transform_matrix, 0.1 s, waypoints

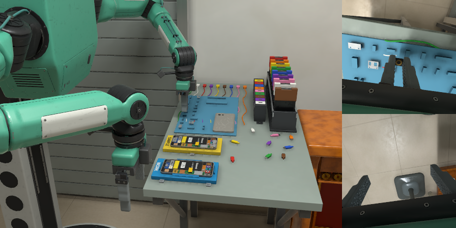R 394 -359 150, 0 0 -100, 0 100 0, 110. L 406 335 50, 0 0 -100, 2 100 0, 14. Base. Camera 626 -1062 666, -18 89 -41, 98 18 -3
right matrix: -1.000 0.000 -0.004 0.394 0.000 1.000 0.000 -0.359 0.004 0.000 -1.000 0.150; gripper: 0.110
left matrix: -1.000 0.018 -0.002 0.406 0.018 1.000 -0.003 0.335 0.002 -0.003 -1.000 0.050; gripper: 0.014
base: 0.000 0.000 0.000

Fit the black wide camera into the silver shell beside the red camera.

right matrix: -1.000 0.000 -0.001 0.395 0.000 1.000 -0.001 -0.359 0.001 -0.001 -1.000 0.149
left matrix: -1.000 0.012 -0.002 0.429 0.012 1.000 -0.003 0.259 0.002 -0.003 -1.000 0.063; gripper: 0.012
